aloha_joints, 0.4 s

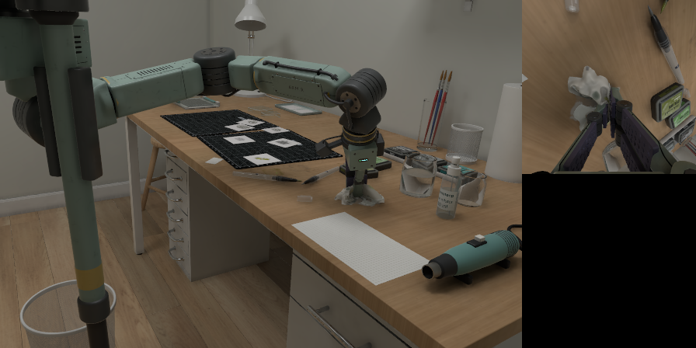R joints 35 101 92 86 -78 -98 -45, 452 -571 760, 43 -5 -90, 87 29 40, 2. Torso joints 497. Camera -454 -579 1101, 91 23 -34, 25 -97 4
[0.604, 1.771, 1.614, 1.494, -1.365, -1.717, -0.781, 0.02, 0.497]

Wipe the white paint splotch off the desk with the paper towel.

[0.660, 1.772, 1.635, 1.437, -1.347, -1.734, -0.772, 0.04, 0.497]
